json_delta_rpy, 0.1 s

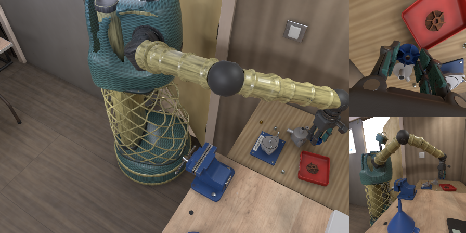R 877 -348 103, 2 0 -100, -82 -56 -2, 43. Base. Camera 468 -1265 1199, -15 62 -77, 97 23 0

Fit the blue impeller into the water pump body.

{"arm": {"position": {"x": -21.3, "y": -4.6, "z": 6.3}, "rotation": {"roll": 0.0, "pitch": 0.1, "yaw": -4.0}, "grip": 0.30}}
